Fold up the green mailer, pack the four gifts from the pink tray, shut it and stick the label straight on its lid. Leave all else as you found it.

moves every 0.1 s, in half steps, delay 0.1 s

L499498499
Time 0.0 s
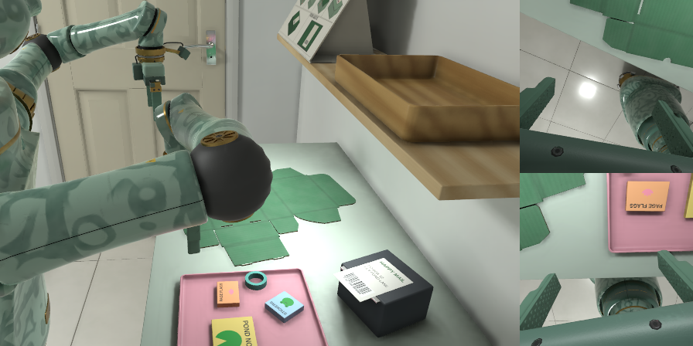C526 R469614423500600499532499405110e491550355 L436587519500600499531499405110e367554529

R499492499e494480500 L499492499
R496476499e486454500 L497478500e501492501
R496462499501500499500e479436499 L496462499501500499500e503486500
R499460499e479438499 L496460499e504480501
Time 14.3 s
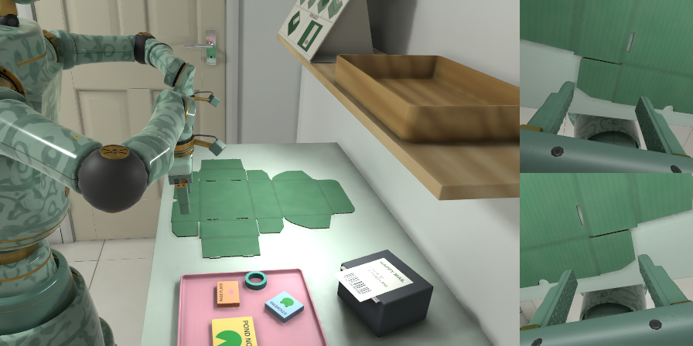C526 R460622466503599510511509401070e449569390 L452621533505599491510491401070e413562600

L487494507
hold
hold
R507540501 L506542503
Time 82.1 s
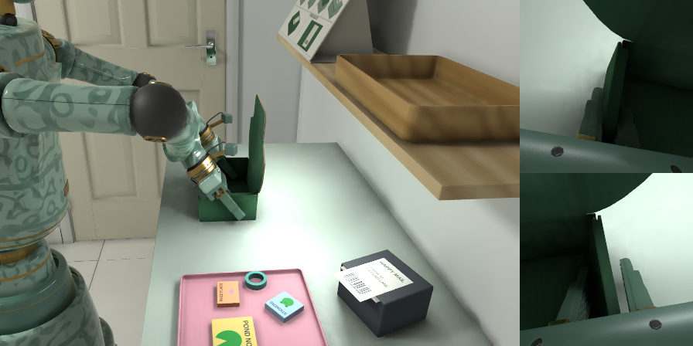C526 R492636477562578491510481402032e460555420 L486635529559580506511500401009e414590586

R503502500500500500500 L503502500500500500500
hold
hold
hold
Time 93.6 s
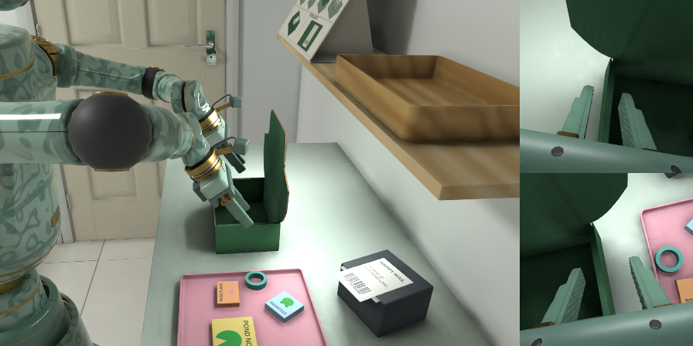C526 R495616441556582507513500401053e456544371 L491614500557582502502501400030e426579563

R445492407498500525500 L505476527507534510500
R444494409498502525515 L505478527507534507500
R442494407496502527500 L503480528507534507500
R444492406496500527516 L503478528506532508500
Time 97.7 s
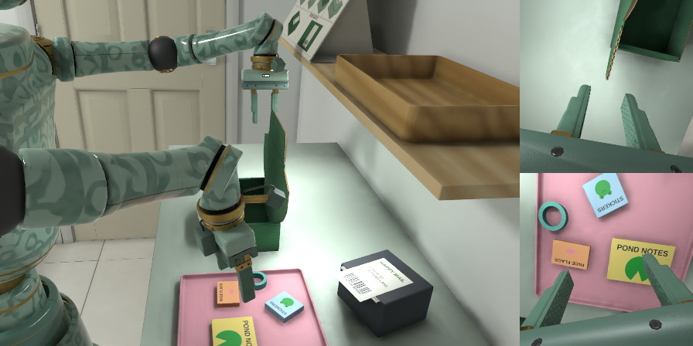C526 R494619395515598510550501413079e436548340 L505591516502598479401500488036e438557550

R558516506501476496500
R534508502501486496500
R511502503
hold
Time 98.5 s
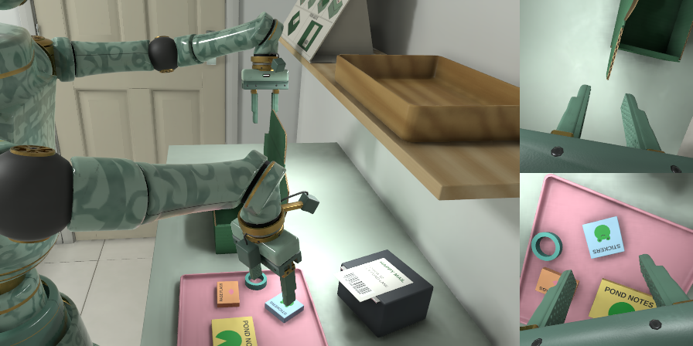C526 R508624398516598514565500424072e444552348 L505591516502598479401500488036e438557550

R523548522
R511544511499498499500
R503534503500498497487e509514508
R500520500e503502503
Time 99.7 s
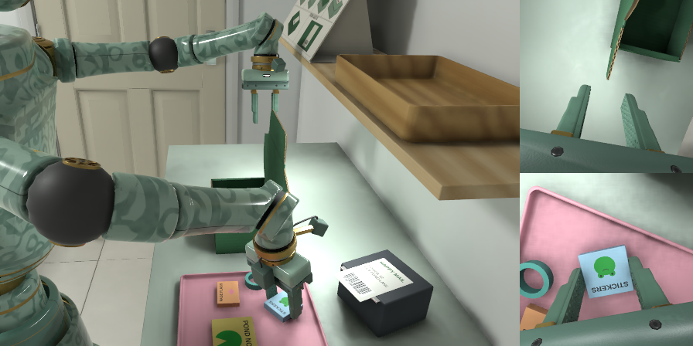C526 R513638403516598514566500425049e449559356 L505591516502598479401500488036e438557550

R497450506500502500500
R490448519500506500500
R484456537500512500500
R475462560500518500500
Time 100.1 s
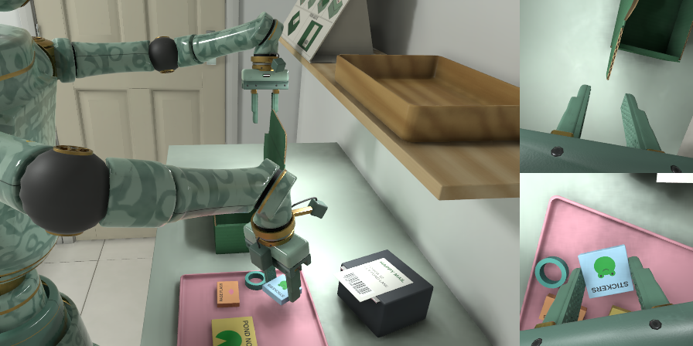C526 R512629405516598513564500423049e449555355 L505591516502598479401500488036e438557550

R469464578500522500500
R463464587500526500500
R463464590500526500500e521456551
R463470590500528500500
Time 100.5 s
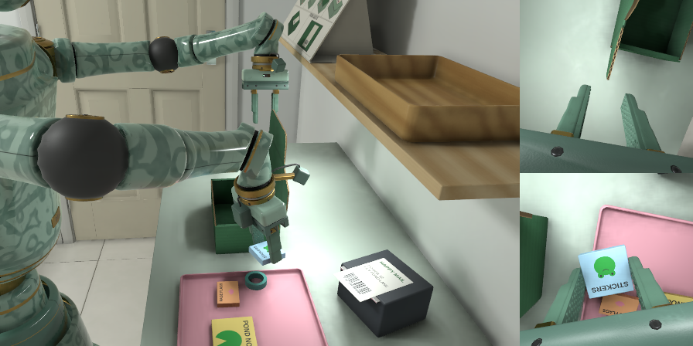C526 R505621423519598510549500413049e452548361 L505591516502598479401500488036e438557550

R462476594500528500500
R460484592501528501500
R460488592501528501500
R463494587500528500500
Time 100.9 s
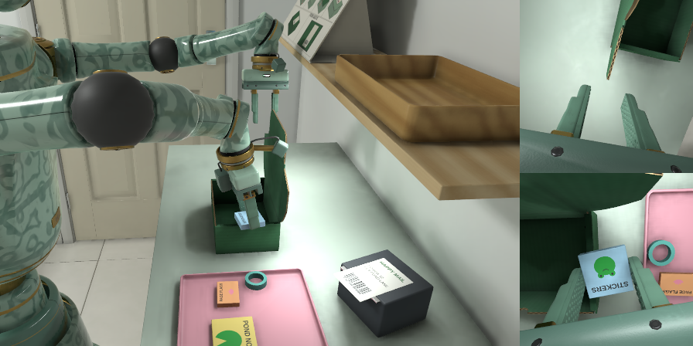C526 R496616443520598506529500404049e456539376 L505591516502598479401500488036e438557550

R467502577500524500500
R475520554501516499500
R486540531501510499500
R495566514
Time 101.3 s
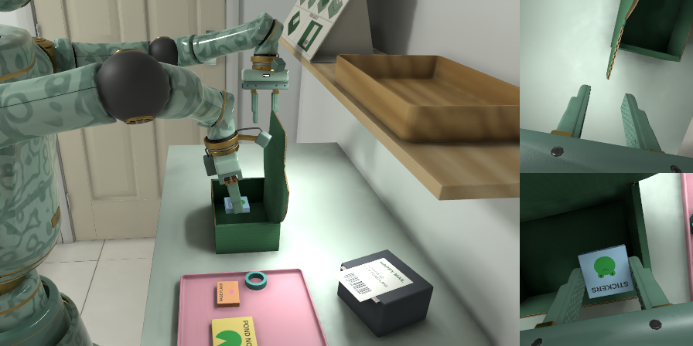C526 R490619458521598502514499401049e458537392 L505591516502598479401500488036e438557550

R499582504
R499574499e507542513
R499554499500500500512
R499528499
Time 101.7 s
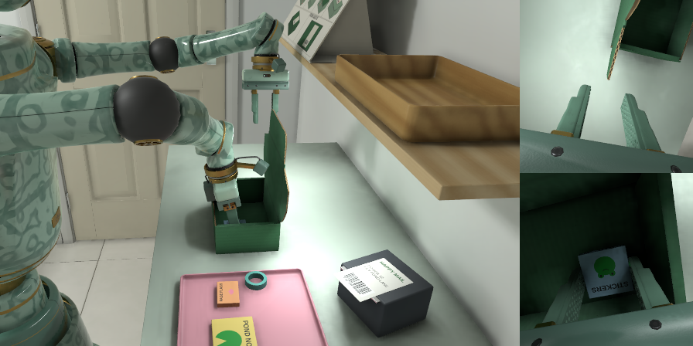C526 R490635459521598502513499401049e460546396 L505591516502598479401500488036e438557550

hold
R500500500
hold
hold
R499498499
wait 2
R500466500
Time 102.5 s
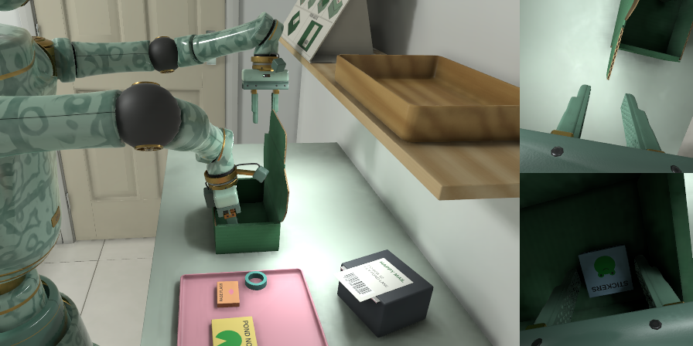C526 R490638459521598502512500401061e461548397 L505591516502598479401500488036e438557550

R500432500
R497416500
R497416497500498500503
R498434484500488500500
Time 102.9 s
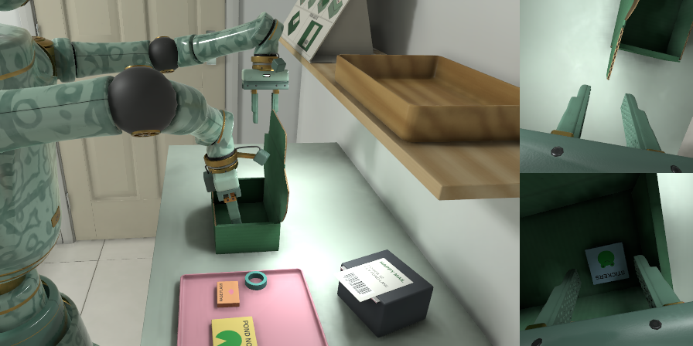C526 R490626459521598502512500401061e459541395 L505591516502598479401500488036e438557550

R500458472500476500506
R501480465501470501500
R502494460499466501505
R501500459499464501500
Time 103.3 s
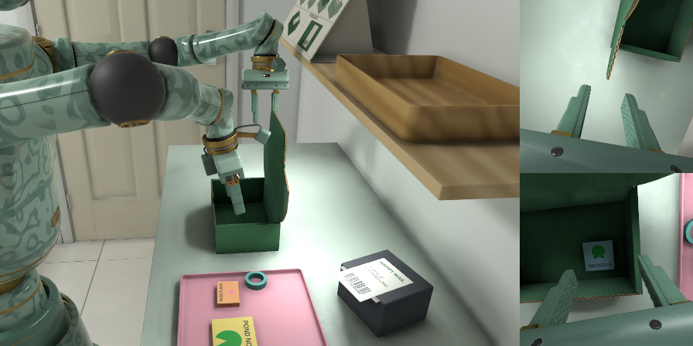C526 R490615454520598506528500404069e458536386 L505591516502598479401500488036e438557550

R499502458500464500504
R499502458500466500500
R501500456500466500505
R501502456500464500500
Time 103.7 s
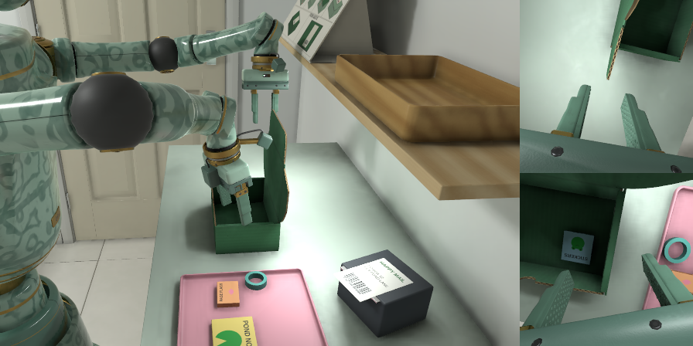C526 R490616444518598511553500415078e456540374 L505591516502598479401500488036e438557550

R501502456500466500504
R498502453499466501500
R498502451499464501503
R501502448500464500500
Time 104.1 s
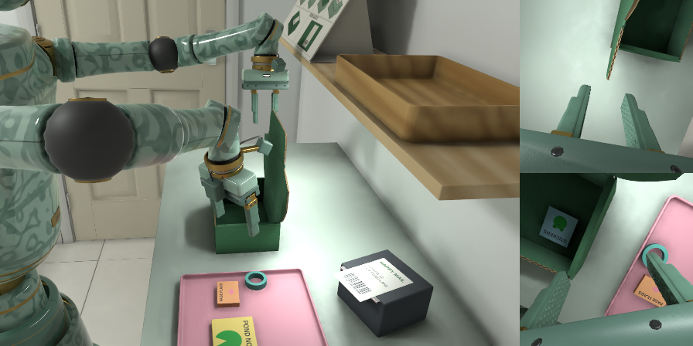C526 R491616434514598515574500432087e452544363 L505591516502598479401500488036e438557550

R501504442500466500500
R500506434500466500500
R502506426500464500500e467514451
R502508415500464500500e464510454
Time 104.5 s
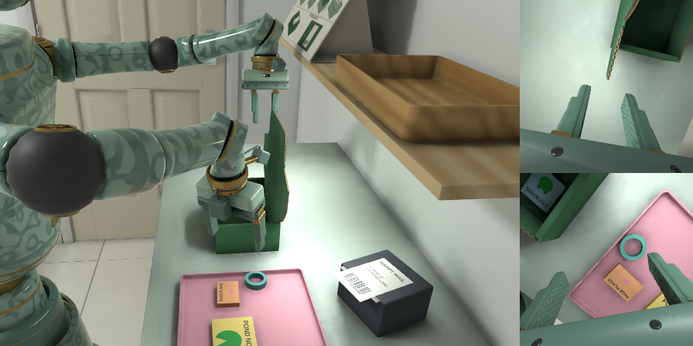C526 R491617421509598519589500455090e447549352 L505591516502598479401500488036e438557550

R503510405499464501503e458516451
R501512401499466499500e460520455
R500512400500466500500e461520460
R501510398499466501500e463514467
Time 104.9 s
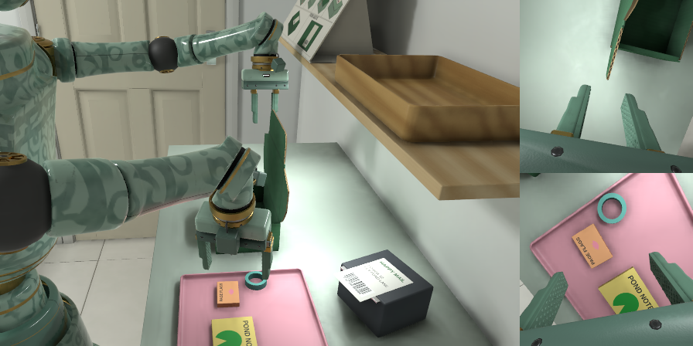C526 R492620401504598521598500481093e438552341 L505591516502598479401500488036e438557550

R501510401500466500500e467512474
R502510409499468499500e473508479
R502510424499474499500
R501506456500484500500
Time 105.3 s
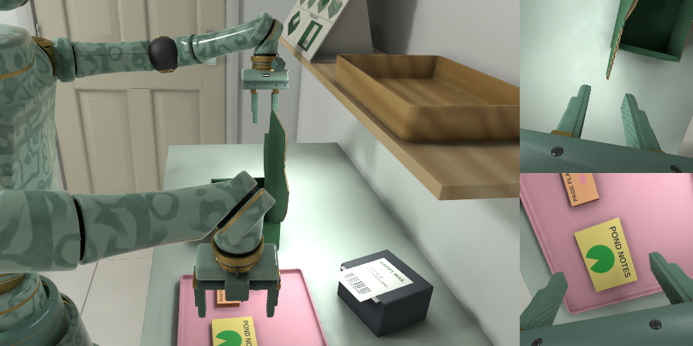C526 R493622379499598521600500506093e431555335 L505591516502598479401500488036e438557550

hold
hold
hold
hold
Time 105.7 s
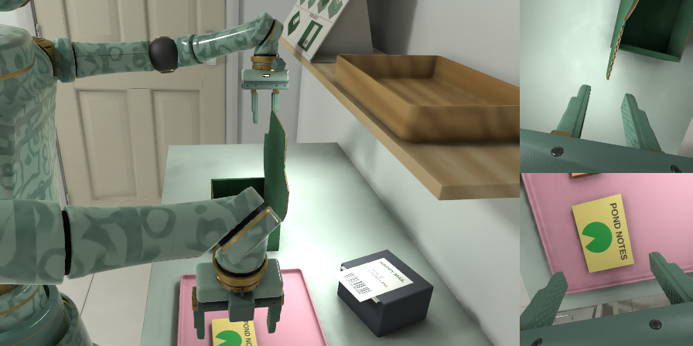C526 R493623373497598521599500513093e429556334 L505591516502598479401500488036e438557550

R500498500
R499506510
R496524530
R493540538
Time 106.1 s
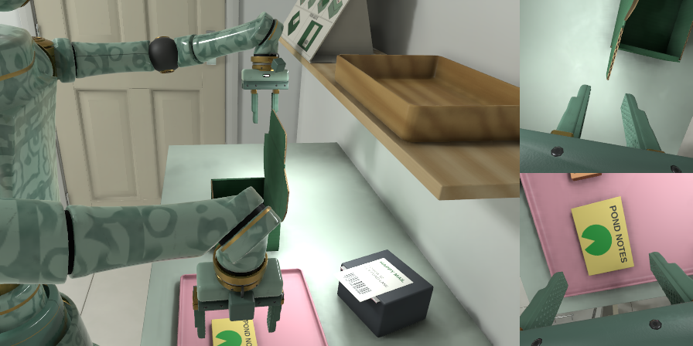C526 R493624375497598521599500513093e430556334 L505591516502598479401500488036e438557550

R493548535
R496546524
R497540511
R500528503500500500486
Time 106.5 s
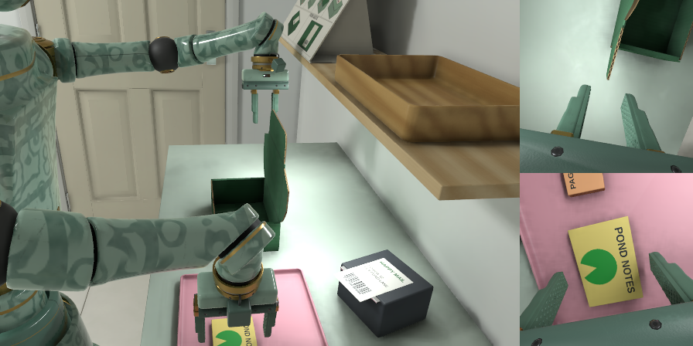C526 R492635382497598521599500513093e433560337 L505591516502598479401500488036e438557550

R500514500
hold
hold
R499498499500500500489
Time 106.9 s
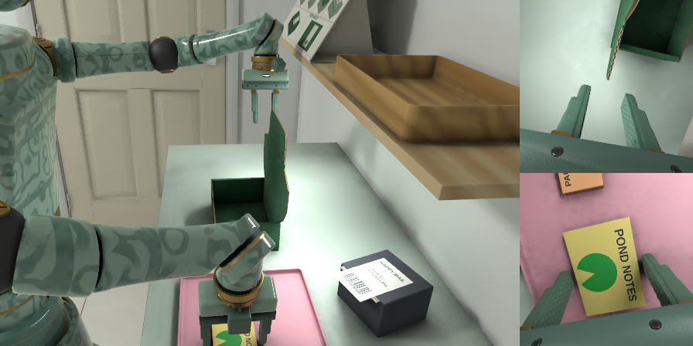C526 R492638382497598521599500513079e434561337 L505591516502598479401500488036e438557550

hold
hold
hold
R499474501
R497452506499502499500
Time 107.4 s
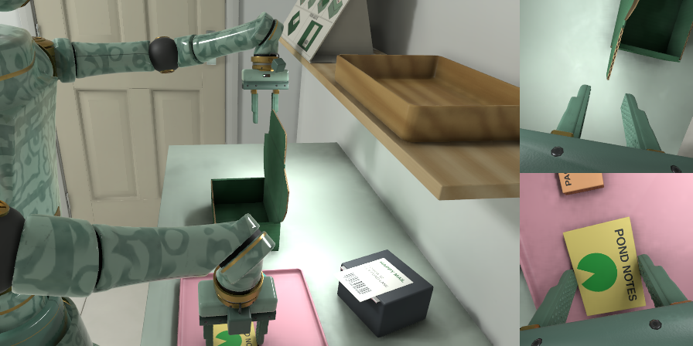C526 R492637382497598521599500513070e434561337 L505591516502598479401500488036e438557550

R499450521499512499500
R501460542500522500500
R502470558500530500500
R502476566500534500500e523480519
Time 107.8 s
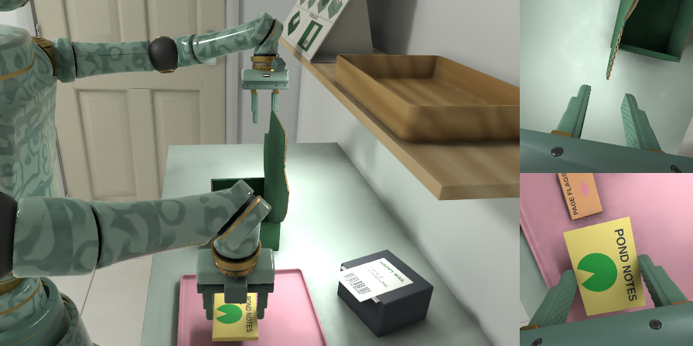C526 R492627388500598520600500501070e433558337 L505591516502598479401500488036e438557550

R500478569500536500500e526478522
R501478568500538500500e526480525
R502478569500538500500e527482529
R502480569501536499500e529480534
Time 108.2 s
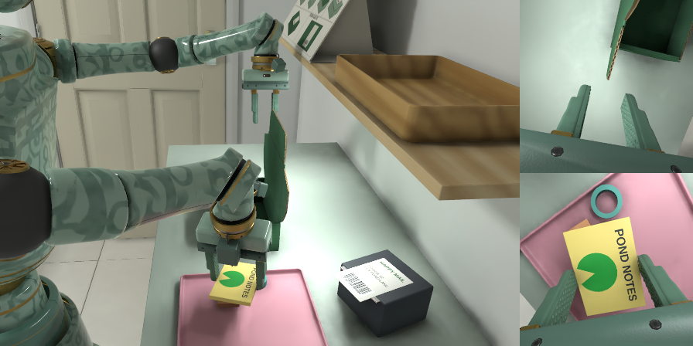C526 R493623404506598519596500473070e439553342 L505591516502598479401500488036e438557550

R501480571503536500500
R501482571501536501500
R501482574500538500500
R501484576500538500500
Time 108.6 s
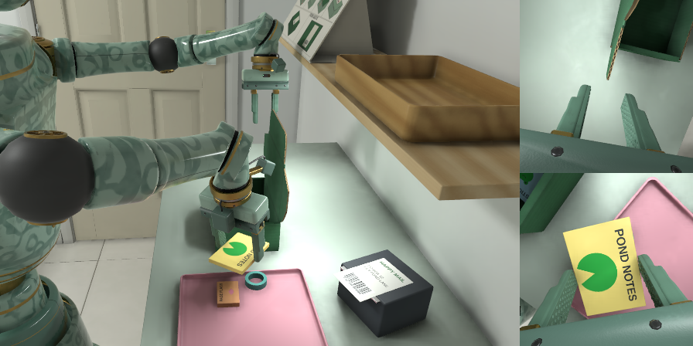C526 R493619419511598518585500447070e446549351 L505591516502598479401500488036e438557550

R500488581501538499500
R501490585501538499500
R501492588500536500500
R501494591500536500500
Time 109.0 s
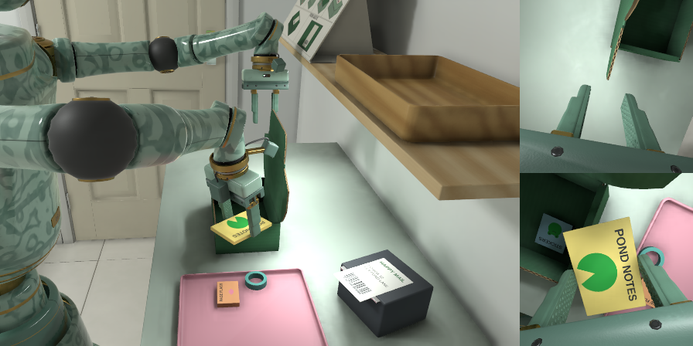C526 R493616438515598514566500425070e453544365 L505591516502598479401500488036e438557550

R500496592501538499500e524476596
R498496591501538499500
R500494589501536499500
R498494591501536499500
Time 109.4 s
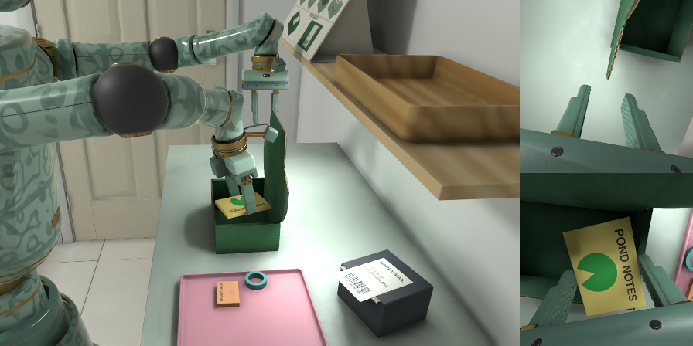C526 R493616458519598509542500409070e459539387 L505591516502598479401500488036e438557550

R500498589500536500500
R501502582500532500500
R499518561501524499500
R498538537501516499500
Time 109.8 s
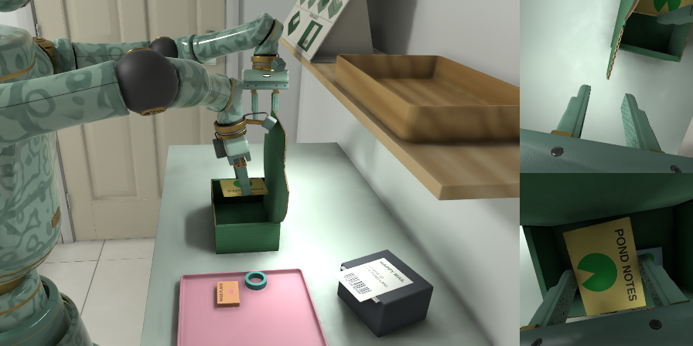C526 R493616477520598503518500402070e458539409 L505591516502598479401500488036e438557550

R500564517
R500584506
R500580500
R499556499501500499511
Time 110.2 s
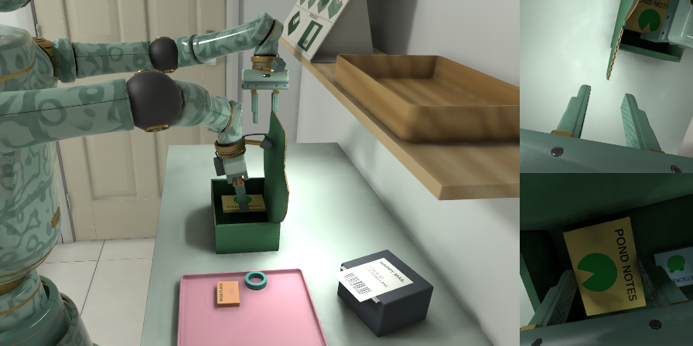C526 R493632481520598502512500401070e458549417 L505591516502598479401500488036e438557550

R497530497
R499508499
hold
hold
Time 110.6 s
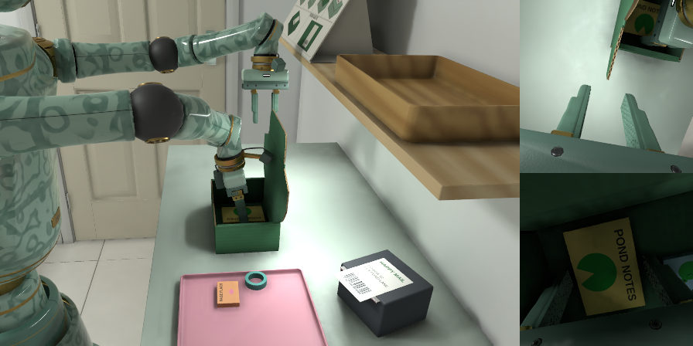C526 R493638481521598503512500401081e458554418 L505591516502598479401500488036e438557550

hold
R500464500e499472499
R500430500e497450494
R497412497
R496414493
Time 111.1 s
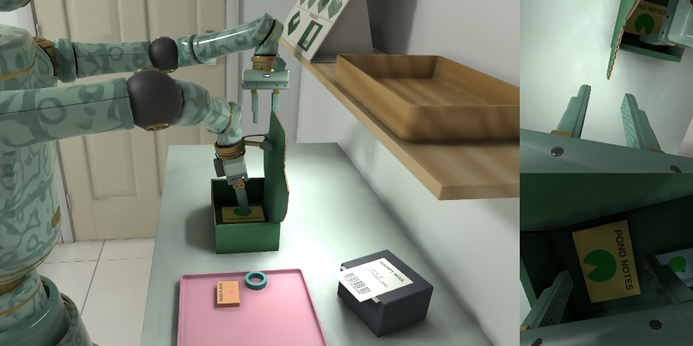C526 R493628481521598503512500401081e458548417 L505591516502598479401500488036e438557550

R494436480
R491460461499500501497
R486482434
R482496410500502500497
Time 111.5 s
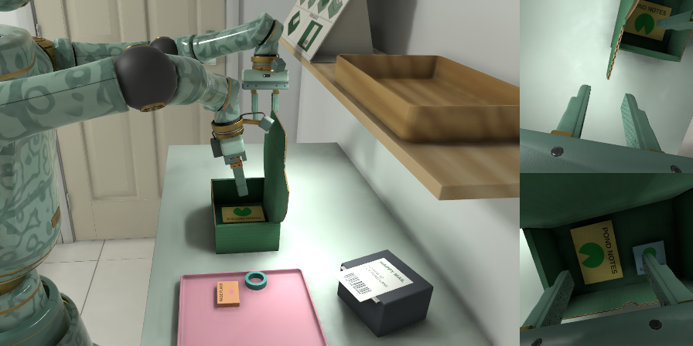C526 R492615474521598503512500401078e458538410 L505591516502598479401500488036e438557550

R477502397
R476502396499502501500e489476408
R476502396499502501500
R476504393499502501496
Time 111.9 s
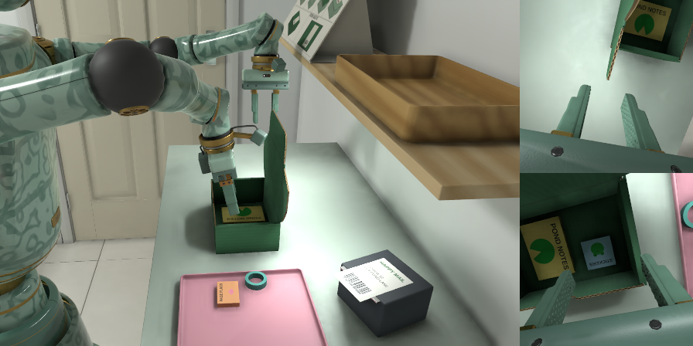C526 R488615452521598503511500401075e457533390 L505591516502598479401500488036e438557550

R476508393499502501500
R476510393500504500500
R477516394
R477522397499502501500e458536403
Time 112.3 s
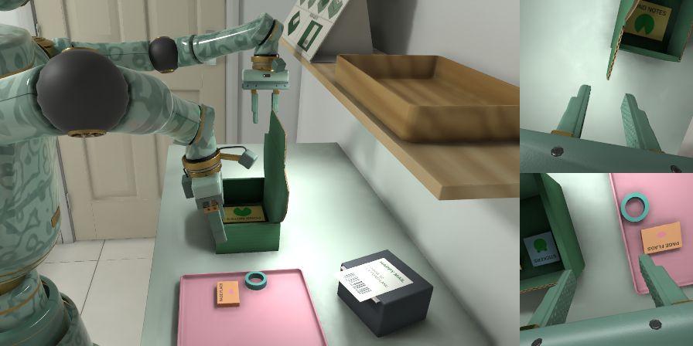C526 R483617429521598503509501400071e451532368 L505591516502598479401500488036e438557550

R480528408499502501500e459542416
R483528425497504500500e464540434
R489516456e477524461
R496504485e491508486
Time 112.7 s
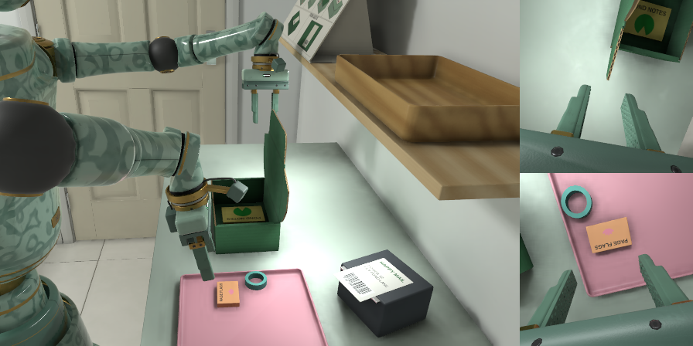C526 R479623410521598502507500400071e443540349 L505591516502598479401500488036e438557550

hold
hold
R518516501500500500503
R537534502500498500505
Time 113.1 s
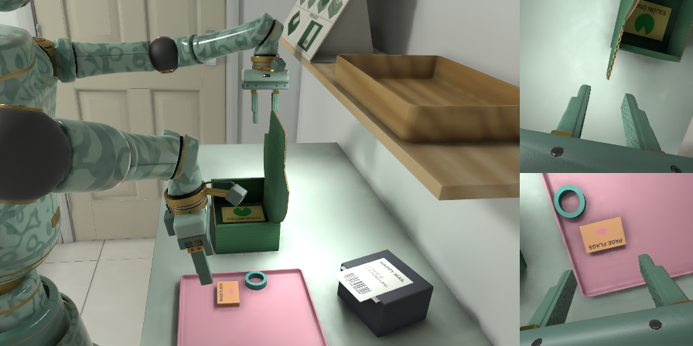C526 R479623410521598501507500400072e441541347 L505591516502598479401500488036e438557550

R541546504
R533548501
R517544500
R506534500500500500493
